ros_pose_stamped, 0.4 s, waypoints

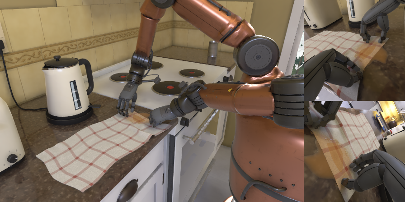R 127 -576 927, 2 -6 -100, 100 8 1, 28, tips 14 19 104, 18 60 105, 3 60 105, -10 60 102. L 128 -449 924, -37 -44 -82, -76 65 0, 0, tips 14 -34 102, 14 -46 103, 5 -37 58, -8 -34 53. Camera 740 -80 1353, -76 -48 -43, -53 85 0
right_pose: {position: {x: 0.1274, y: -0.5755, z: 0.9269}, orientation: {x: 0.677, y: 0.735, z: -0.016, w: 0.029}}
right_gripper: {position: 0.0284}
right_thumb: {thumb_x: 0.0141, thumb_y: 0.0188, thumb_z: 0.1045}
right_index: {index_x: 0.0176, index_y: 0.0596, index_z: 0.1050}
right_middle: {middle_x: 0.0034, middle_y: 0.0600, middle_z: 0.1049}
right_ring: {ring_x: -0.0104, ring_y: 0.0602, ring_z: 0.1024}
left_pose: {position: {x: 0.1284, y: -0.4490, z: 0.9241}, orientation: {x: 0.399, y: -0.867, z: 0.127, w: 0.272}}
left_gripper: {position: 0.0000}
left_thumb: {thumb_x: 0.0136, thumb_y: -0.0344, thumb_z: 0.1019}
left_index: {index_x: 0.0142, index_y: -0.0461, index_z: 0.1031}
left_middle: {middle_x: 0.0052, middle_y: -0.0368, middle_z: 0.0585}
left_ring: {ring_x: -0.0084, ring_y: -0.0339, ring_z: 0.0526}

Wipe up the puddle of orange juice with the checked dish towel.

right_pose: {position: {x: 0.1045, y: -0.5807, z: 0.9237}, orientation: {x: 0.681, y: 0.732, z: -0.012, w: 0.026}}
right_gripper: {position: 0.0335}
right_thumb: {thumb_x: 0.0122, thumb_y: 0.0139, thumb_z: 0.1046}
right_index: {index_x: 0.0177, index_y: 0.0596, index_z: 0.1053}
right_middle: {middle_x: 0.0034, middle_y: 0.0608, middle_z: 0.1052}
right_ring: {ring_x: -0.0105, ring_y: 0.0606, ring_z: 0.1024}
left_pose: {position: {x: 0.1068, y: -0.4535, z: 0.9236}, orientation: {x: 0.401, y: -0.866, z: 0.125, w: 0.271}}
left_gripper: {position: 0.0123}
left_thumb: {thumb_x: 0.0127, thumb_y: -0.0218, thumb_z: 0.1045}
left_index: {index_x: 0.0122, index_y: -0.0567, index_z: 0.1055}
left_middle: {middle_x: 0.0053, middle_y: -0.0364, middle_z: 0.0626}
left_ring: {ring_x: -0.0084, ring_y: -0.0339, ring_z: 0.0552}
